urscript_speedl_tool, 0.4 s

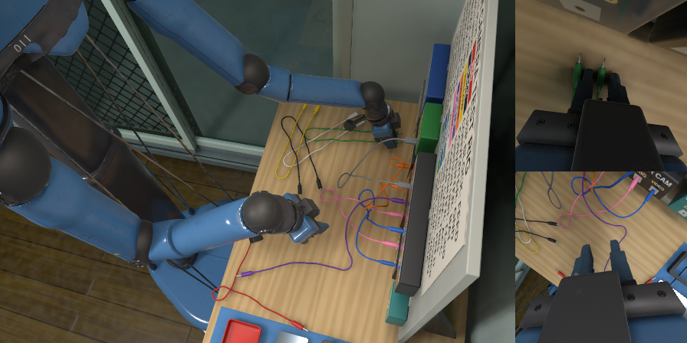R -13 912 355, 42 88 24, 49 0 -87, 28. L 219 1140 689, 33 94 -5, -15 0 -99, 25. Base. Camera 1156, -14 87 47, 99 16 0

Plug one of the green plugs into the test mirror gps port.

speedl(in_tool([0.000, 0.000, 0.000, 0.00, 0.00, 0.00]), a=5) # right
rq_move(180) # right
speedl(in_tool([0.000, 0.000, 0.000, 0.00, 0.00, 0.00]), a=5) # left
rq_move(255) # left
set_base([0.000, 0.000, 0.000])
